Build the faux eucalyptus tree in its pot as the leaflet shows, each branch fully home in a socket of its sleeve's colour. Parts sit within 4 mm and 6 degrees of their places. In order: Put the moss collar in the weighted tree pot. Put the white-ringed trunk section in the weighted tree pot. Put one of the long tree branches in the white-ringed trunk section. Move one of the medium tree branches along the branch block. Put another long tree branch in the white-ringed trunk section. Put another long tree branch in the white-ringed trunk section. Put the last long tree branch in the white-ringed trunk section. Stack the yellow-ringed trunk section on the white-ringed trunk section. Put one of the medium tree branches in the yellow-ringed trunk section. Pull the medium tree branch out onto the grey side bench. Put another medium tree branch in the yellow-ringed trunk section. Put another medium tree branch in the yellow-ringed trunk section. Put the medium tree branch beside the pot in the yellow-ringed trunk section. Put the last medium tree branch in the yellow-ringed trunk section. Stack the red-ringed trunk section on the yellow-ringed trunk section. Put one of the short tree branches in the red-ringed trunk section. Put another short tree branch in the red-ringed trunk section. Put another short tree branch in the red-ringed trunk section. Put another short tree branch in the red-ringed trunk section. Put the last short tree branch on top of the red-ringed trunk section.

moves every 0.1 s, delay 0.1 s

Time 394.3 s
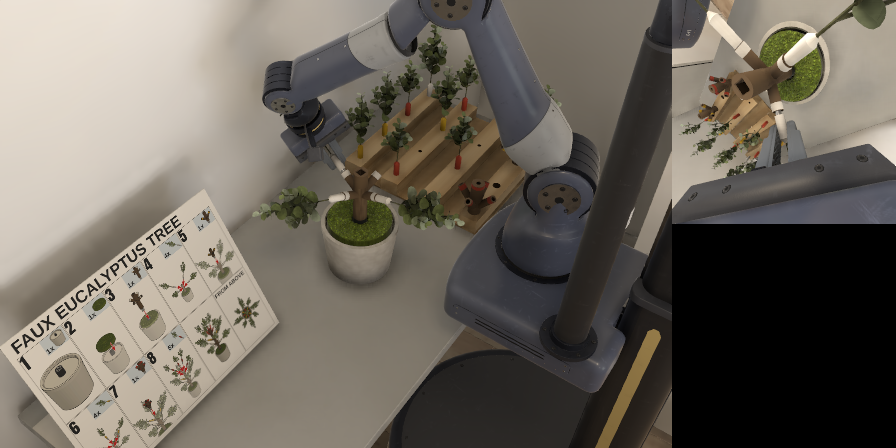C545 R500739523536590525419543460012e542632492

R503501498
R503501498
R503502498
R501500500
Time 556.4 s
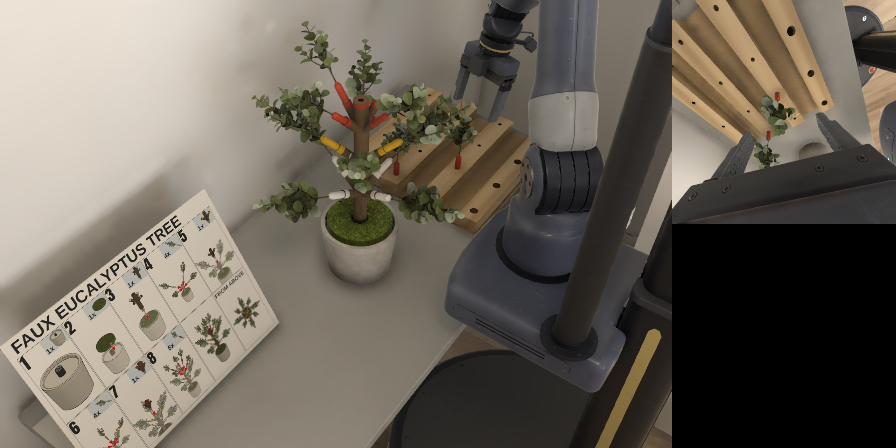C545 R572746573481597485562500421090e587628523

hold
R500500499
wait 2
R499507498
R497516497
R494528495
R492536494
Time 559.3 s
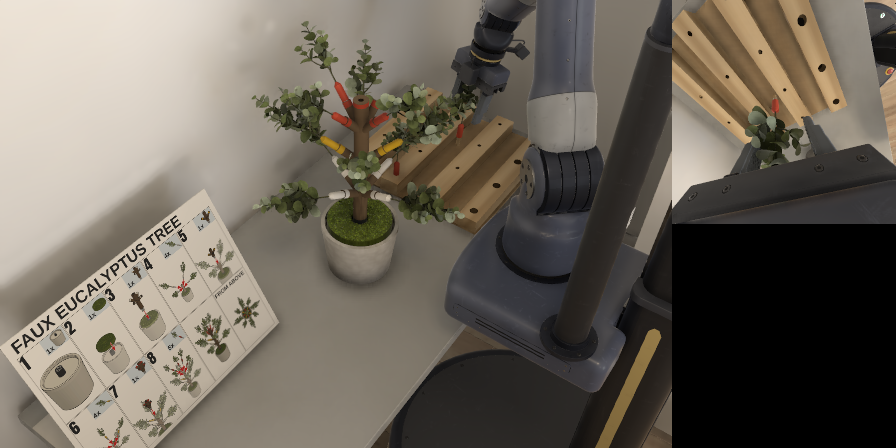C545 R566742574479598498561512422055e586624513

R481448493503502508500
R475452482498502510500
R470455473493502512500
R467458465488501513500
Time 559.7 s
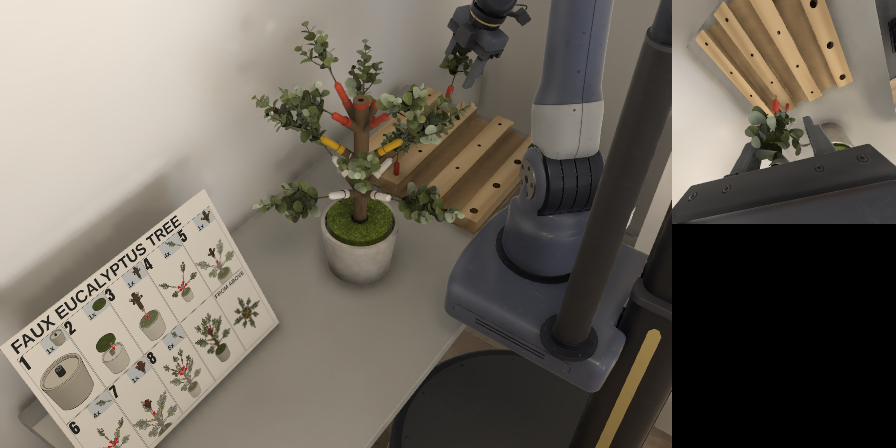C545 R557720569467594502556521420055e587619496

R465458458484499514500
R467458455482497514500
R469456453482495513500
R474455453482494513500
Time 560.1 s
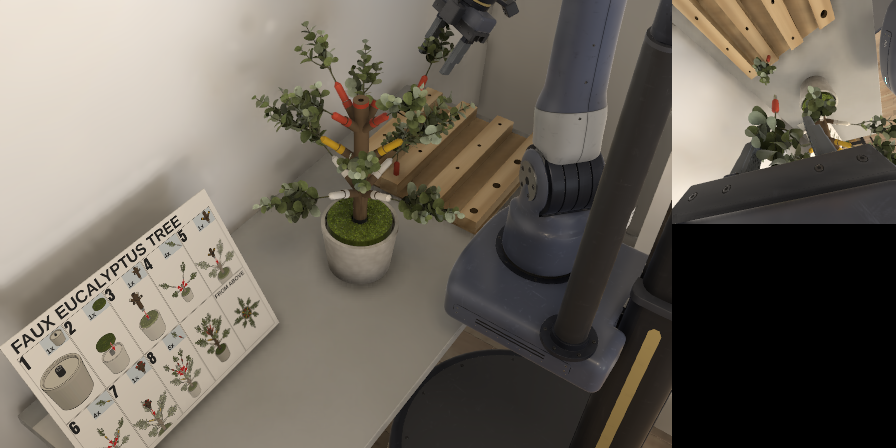C545 R542701551450584481554514417055e589617486

R479455453482493512500
R485459458484492510500
R489464464487492508500
R493473473490494506500
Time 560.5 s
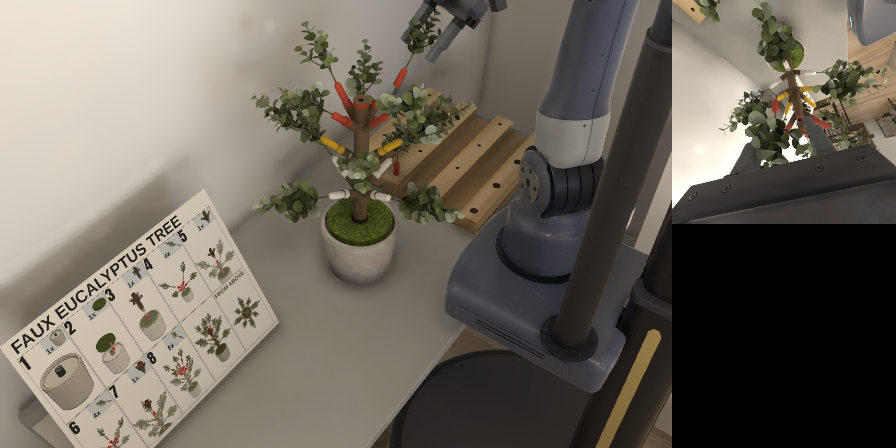C545 R533683532441569458561504421055e590617479

R497482482493496504500
R499490490496497503500
R499495496
hold
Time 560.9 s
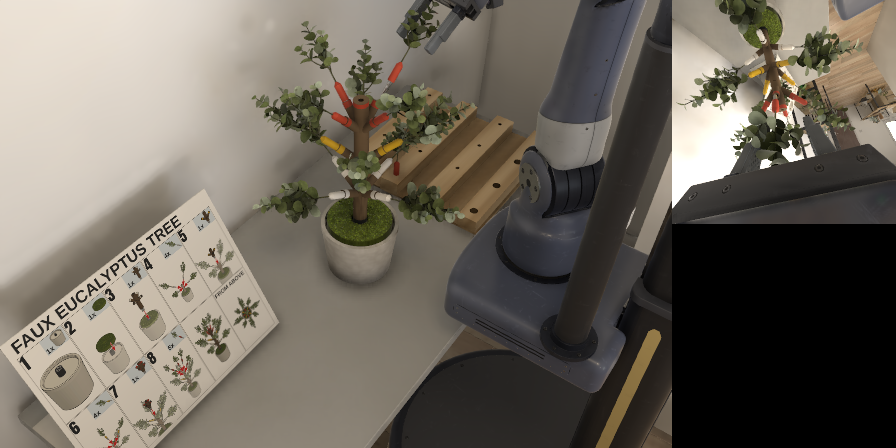C545 R532676525440561449565501424055e591617478

R500500500
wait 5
R501500501
hold
hold
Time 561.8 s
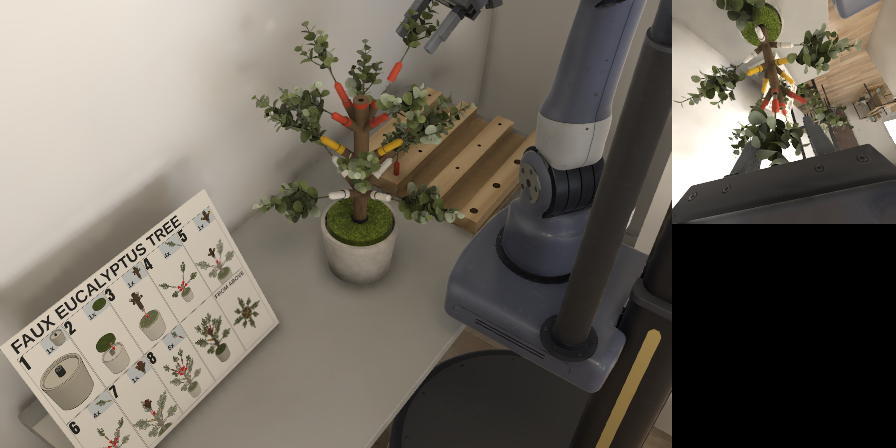C545 R532676525440561449565501424055e591617478

R500500500
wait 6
R499500500
R497500499500499499500
R496500499500499498500
R498501499
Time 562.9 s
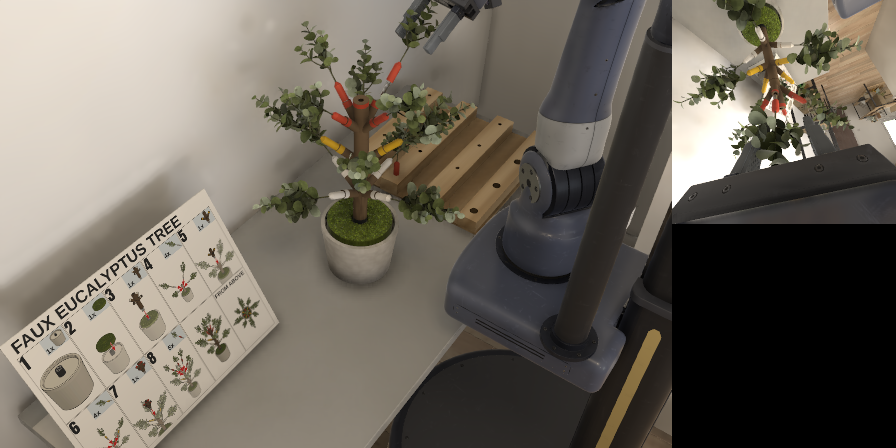C545 R531676525441562448566500425055e591617478

R499503499
R498503498
R497502498
R498502498
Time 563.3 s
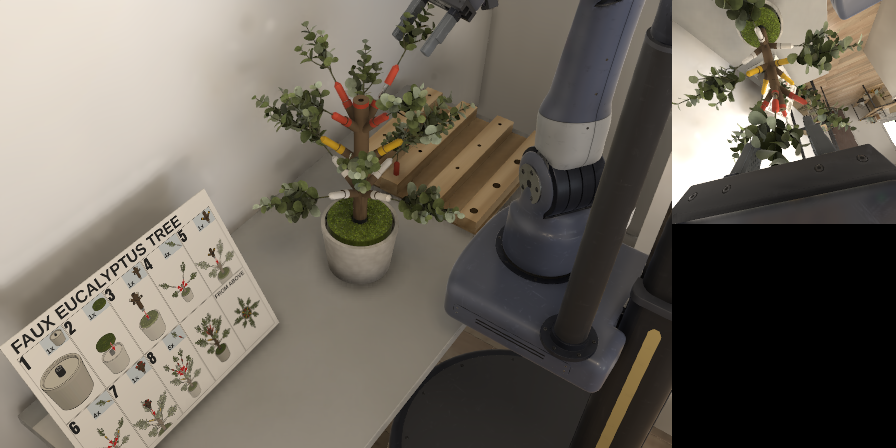C545 R530677524441562448566500425055e590617478

R498502498
R498502499
R498503499
R498504498
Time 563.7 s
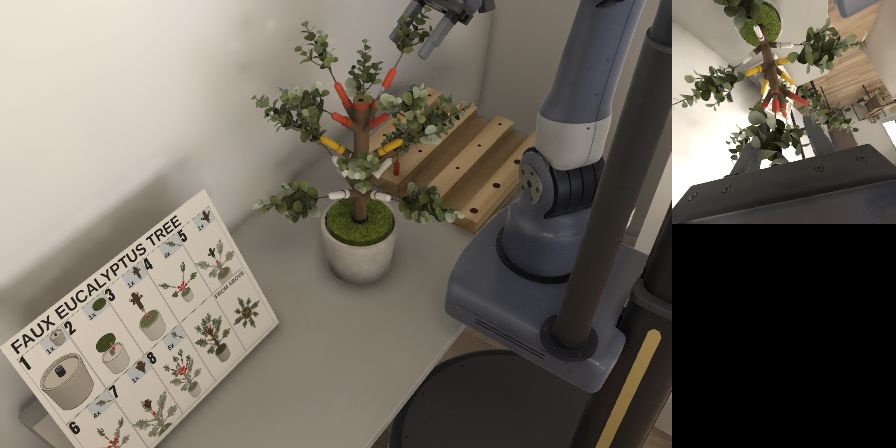C545 R529678524441562448566500425055e590617478

R498504498
R498504498
R498504498
R498504498
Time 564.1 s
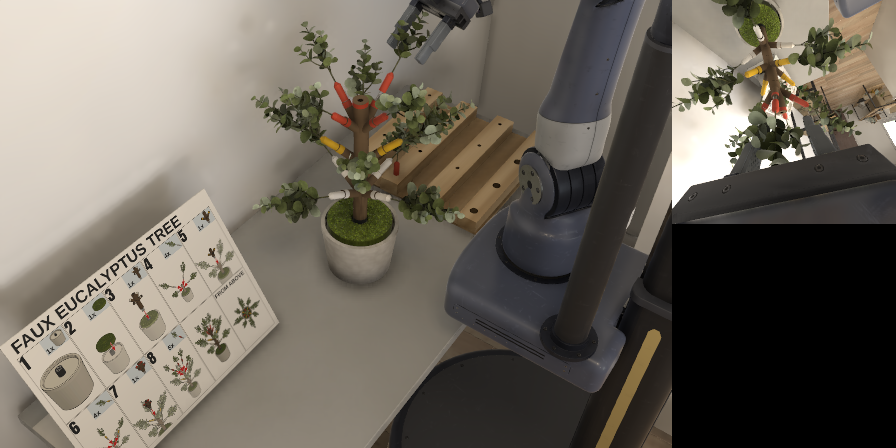C545 R528680523441562448566500425055e590617478

R498504498
R498505497
R498504498
R498503498
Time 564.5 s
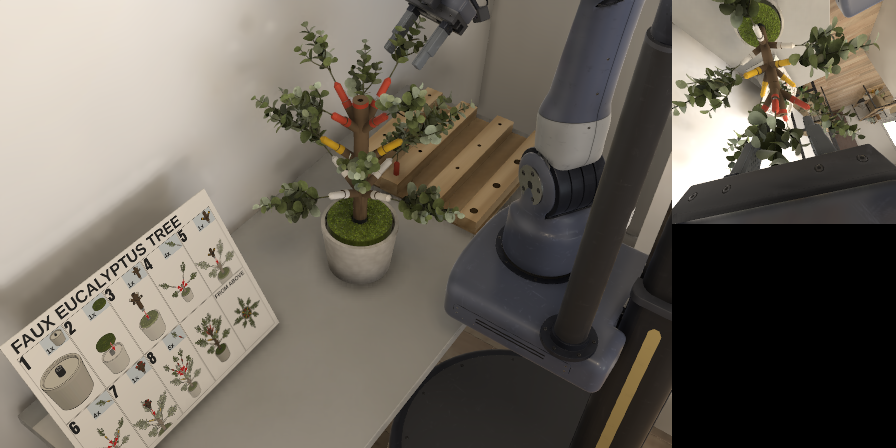C545 R527682521441562448566500425055e590617479

R498503499
R498503499
R499503498
R499503498
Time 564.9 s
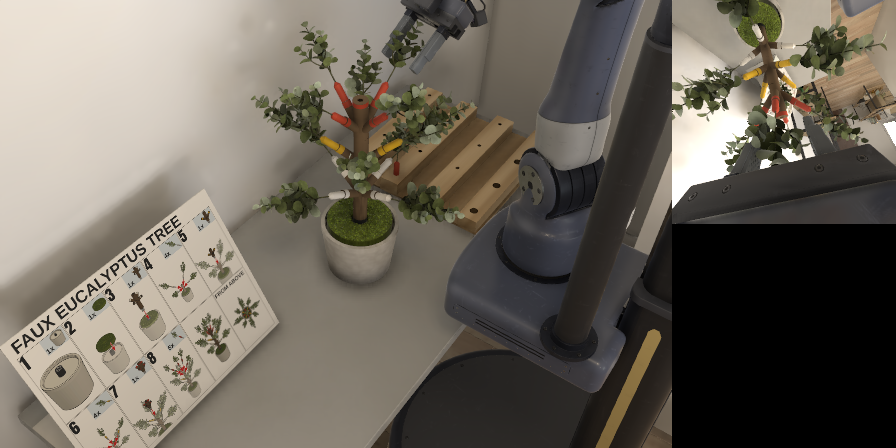C545 R526683521441562448566500425055e590617479

R500500500
hold
hold
hold
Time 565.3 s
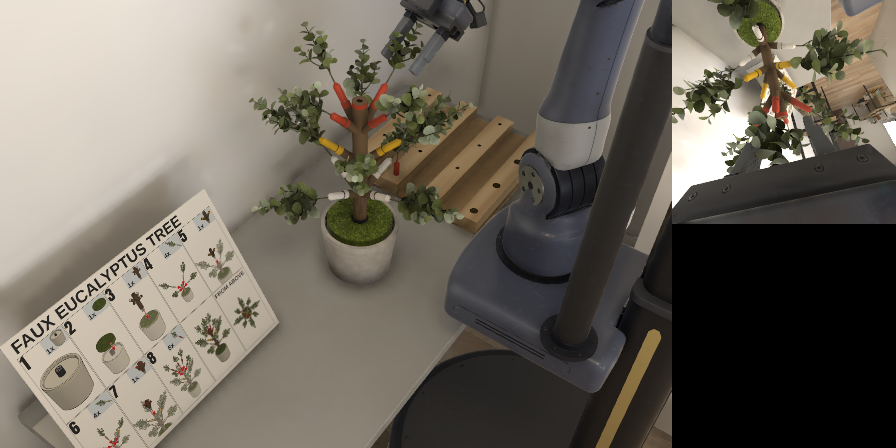C545 R526684521441562448566500425055e590617479

hold
hold
R501500500500500500537
hold
hold
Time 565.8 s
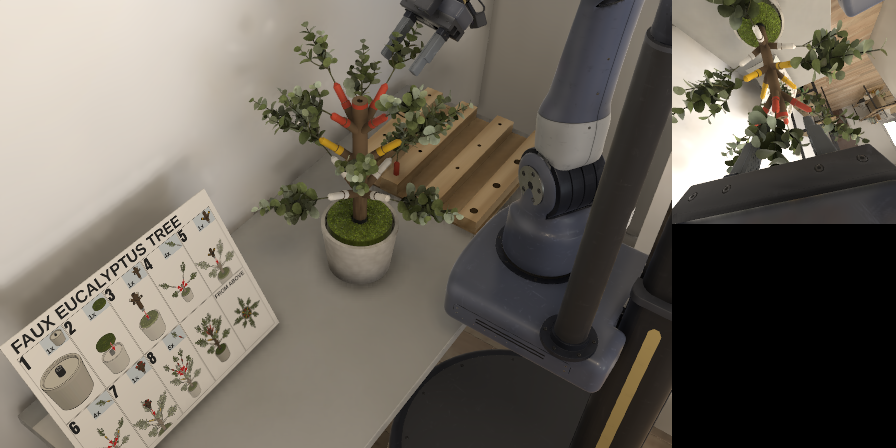C545 R526684521441562448566500425065e590617479

hold
hold
hold
hold
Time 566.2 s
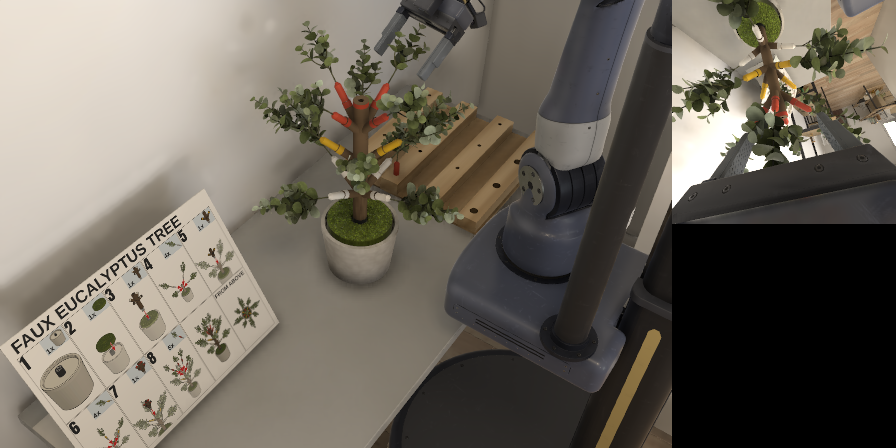C545 R526684521441562448566500425092e590617479

R502497503
R506493506
R513486512
R520478518500500500497
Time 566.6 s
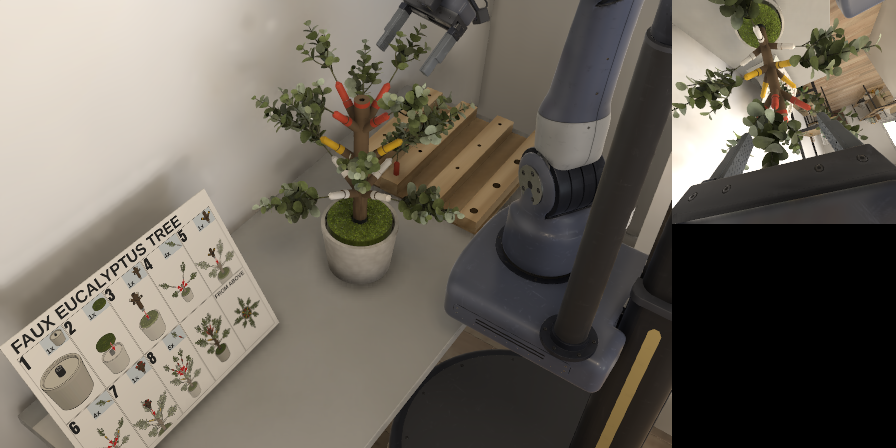C545 R529680523441562448566500425092e590617479

R523480525501500498500
R521488530502501495500
R516507537506502490500
R509529544510503484500
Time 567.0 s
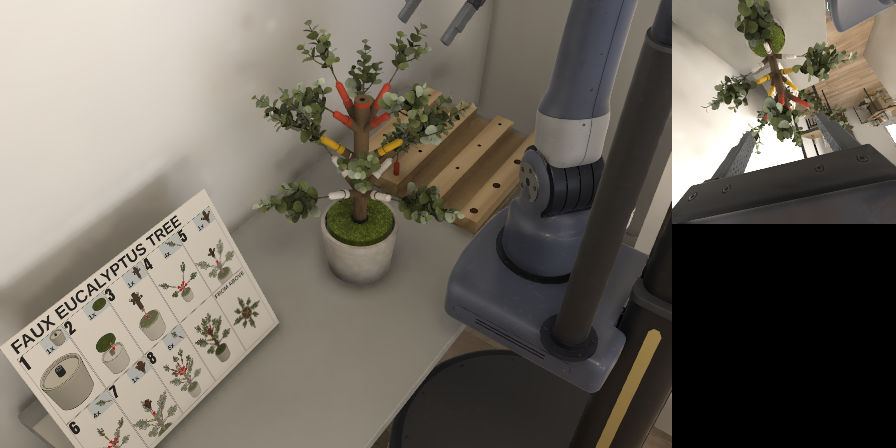C545 R538676536446569452565498424089e589617485

R506544550513503481500
R505548553515503480500
R504549550516502482500
R502549545515500485500
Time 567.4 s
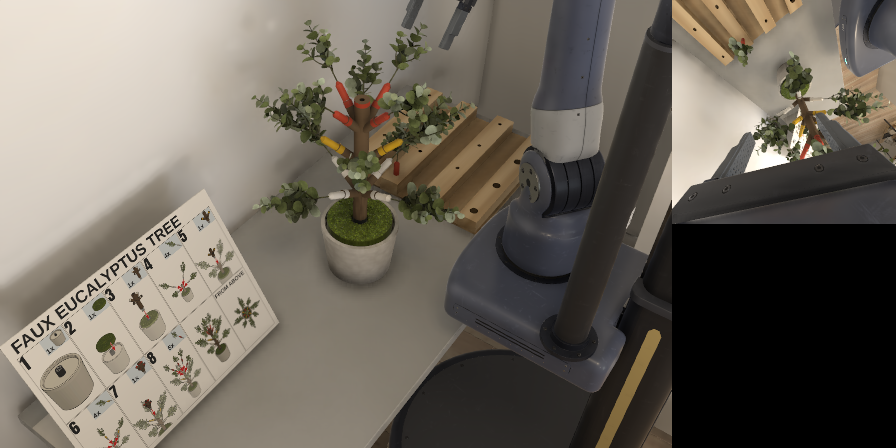C545 R540693556464587467561496421089e586619495

R499551537513499488500
R497554529510499491500
R495557518507499494500
R494561507505499497500
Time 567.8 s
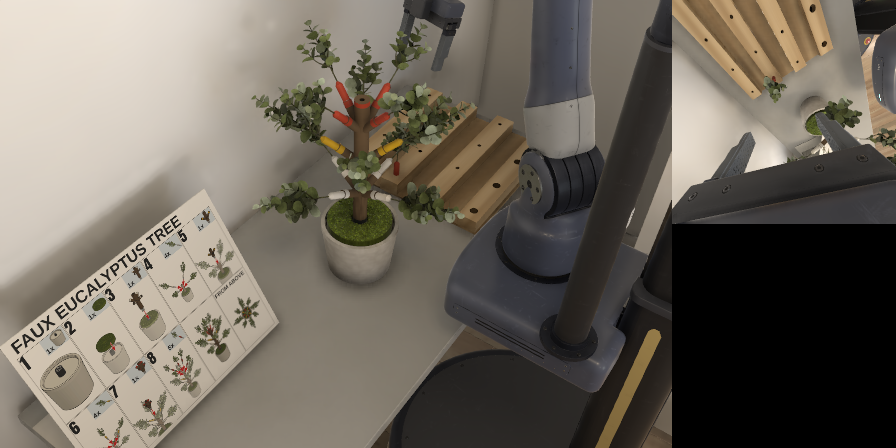C545 R539719571480596482562498421089e578624511

R495558498503500499500
R497552493502500499500
R499541491
R500529492
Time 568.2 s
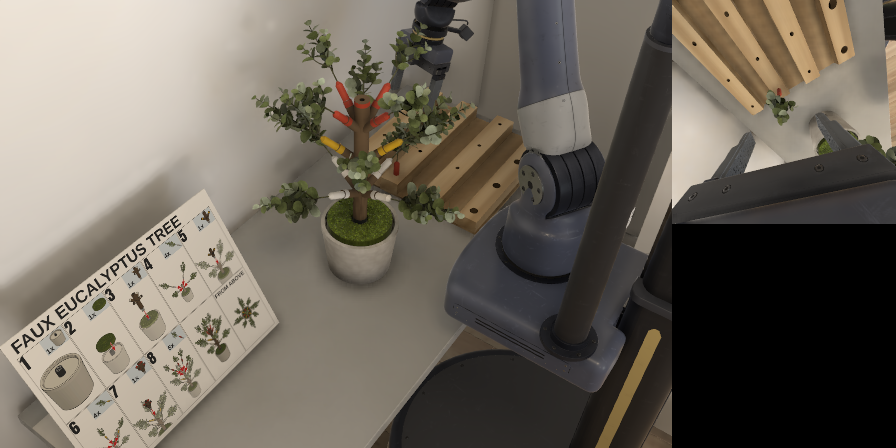C545 R538739570481597484562499422089e574628518

R500516495
R500507498
R501503499
R501501499
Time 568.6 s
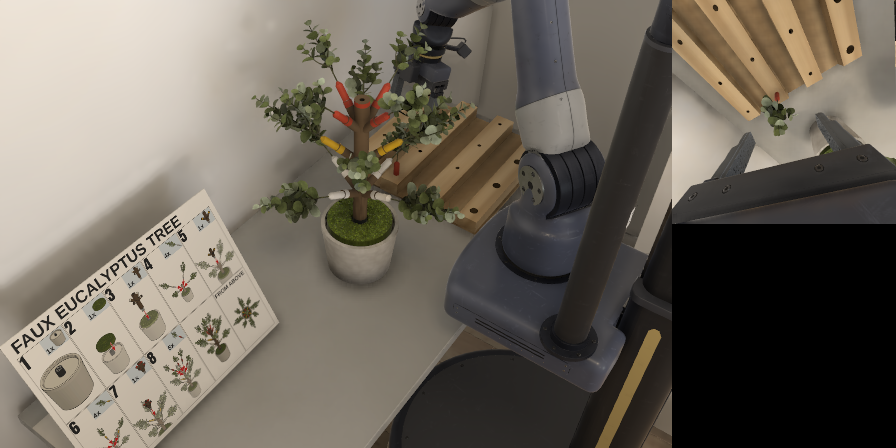C545 R537746568481597485562500421089e572630522

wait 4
R500499499
hold
hold
hold
R499507498
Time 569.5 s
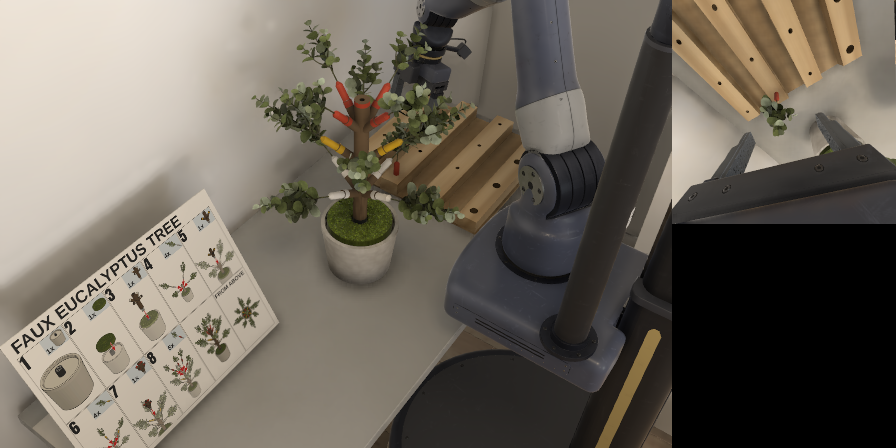C545 R537746568481597485562500421089e572630521

R497516497
R494527496
R492535495501501500500
R492535494
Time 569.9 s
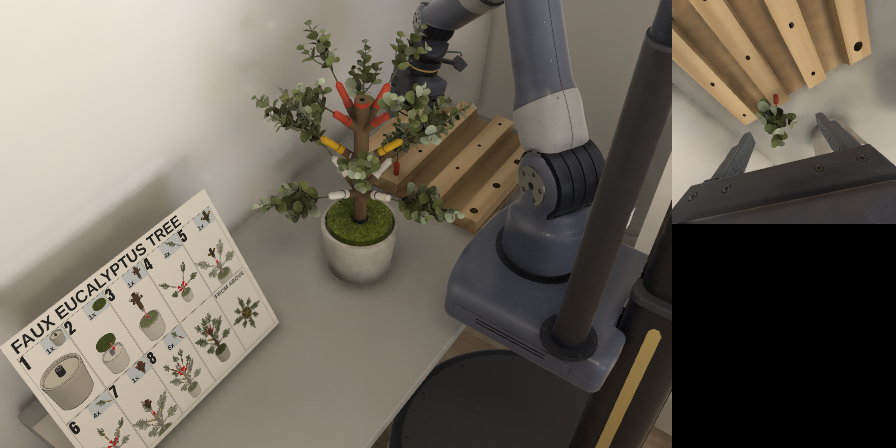C545 R535757566481597485562500421089e568634527

R494531494
R496520496
R498509498501500500460
R500503499501500500460
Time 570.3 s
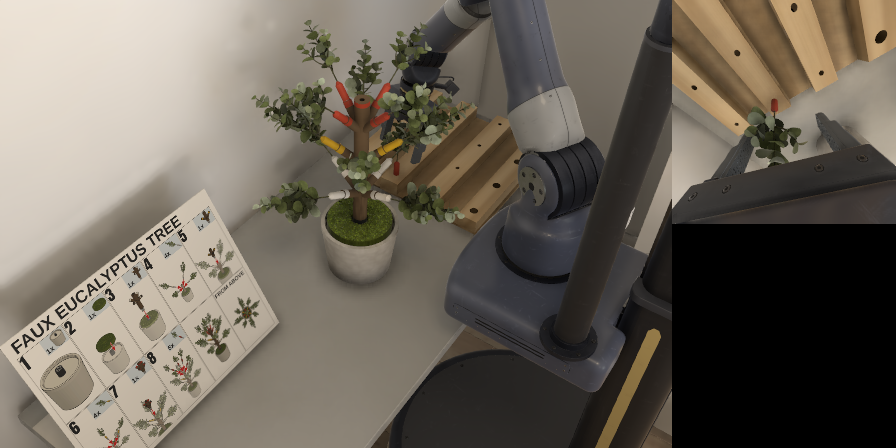C545 R533766565481597486561500421089e565638531

R501500499500500500460
R501499500500500500460
R500499500500500500460
R500500500500500500460
